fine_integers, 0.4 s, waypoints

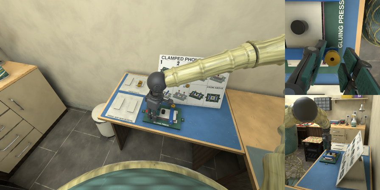R 521 -62 68, 0 0 -100, -85 52 0, 33. Base. Head 0 46. Camera 131 -1 622, 70 0 -72, 0 -100 0
52102,-6218,6795,15317,-27425,1,3274,0,0,0,-1,7984

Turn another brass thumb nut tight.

52147,-6190,6828,9515,-29910,-42,1678,2,0,-4,4,7983
